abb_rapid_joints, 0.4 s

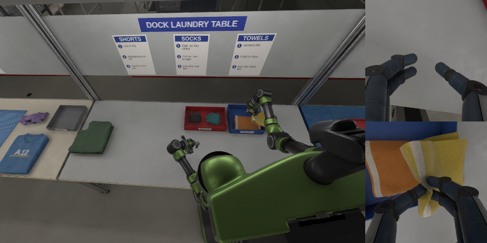R joints 7 33 70 23 -99 100, 660 -290 157, -5 -30 -95, -21 -93 30, 0, tips 0 -7 144, 12 9 146, -12 7 145. L joints 25 -5 110 62 -102 100, 444 235 137, 12 -32 -94, 33 -88 34, 28, tips 0 23 145, 12 -22 146, -12 -22 146. Torso joints 706. Base. Camera -43 331 1248, 55 -4 -83, -14 -99 -5
T_ROB_R: MoveAbsJ [6.8,33.0,69.8,22.6,-98.9,99.6], vmax, fine, tool0;
T_ROB_R: g_MoveTo 0.0;
T_ROB_R: Set_thumb [0.0,-7.0,143.7];
T_ROB_R: Set_index [11.5,8.8,145.7];
T_ROB_R: Set_middle [-11.5,7.4,145.5];
T_ROB_L: MoveAbsJ [25.4,-5.2,110.2,61.8,-101.5,100.4], vmax, fine, tool0;
T_ROB_L: g_MoveTo 27.6;
T_ROB_L: Set_thumb [0.0,22.8,145.4];
T_ROB_L: Set_index [11.5,-21.9,146.4];
T_ROB_L: Set_middle [-11.5,-21.8,146.4];
Set_torso [706.3];
Set_base [0.0,0.0,0.0];

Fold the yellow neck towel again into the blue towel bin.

T_ROB_R: MoveAbsJ [-0.3,35.4,59.5,13.6,-91.2,103.3], vmax, fine, tool0;
T_ROB_R: Set_thumb [0.0,14.3,131.4];
T_ROB_R: Set_index [11.5,-9.0,137.0];
T_ROB_R: Set_middle [-11.5,-9.3,136.8];
T_ROB_L: g_MoveTo 27.8;
T_ROB_L: Set_thumb [0.0,23.0,145.9];
T_ROB_L: Set_index [11.5,-21.5,146.2];
T_ROB_L: Set_middle [-11.5,-21.5,146.3];
